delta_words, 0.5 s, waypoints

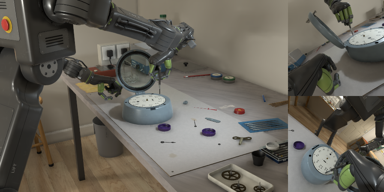R 41 426 1402, -11 99 2, -91 -10 -40, 0, tips 18 36 106, 19 53 108, 7 45 63, -10 43 56, -22 42 51. L -151 529 1493, 36 93 -8, -88 31 -37, 3, tips 17 -34 107, 18 -60 107, 6 -43 74, -10 -40 66, -21 -39 59. Base. Camera 554, -1 33 94, 100 4 0

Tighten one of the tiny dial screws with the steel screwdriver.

R down 3 away 1 ccw 8 open 1t502513493i503487491m500500500r500500500l500500500 L right 0 tipaway 0 open 1t500500500i500500500m500500499r500500500l500500500
